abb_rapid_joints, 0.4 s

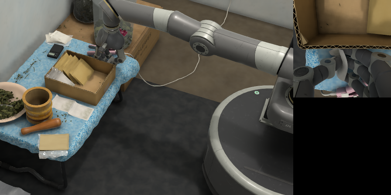R joints 96 88 -16 14 -12 94 -36, -50 -771 22, 0 -1 -100, -3 -100 1, 0, tips 0 -11 173, 30 3 175, 0 11 177, -30 2 174. Torso joints 243. Camera 1364 -131 1372, -67 -22 -71, -38 92 7
MoveAbsJ [96.0,87.6,-16.3,14.2,-11.8,94.2,-36.4], vmax, fine, tool0;
g_MoveTo 0.0;
Set_thumb [0.0,-10.9,172.5];
Set_index [30.3,3.0,174.6];
Set_middle [0.0,11.4,176.7];
Set_ring [-30.3,2.4,174.2];
Set_torso [242.8];

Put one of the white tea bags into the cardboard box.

MoveAbsJ [95.5,84.5,-16.0,19.0,-11.3,92.2,-36.3], vmax, fine, tool0;
Set_thumb [0.0,9.1,162.5];
Set_index [30.3,-4.0,171.6];
Set_middle [0.0,-4.8,171.2];
Set_ring [-30.3,-4.1,172.1];
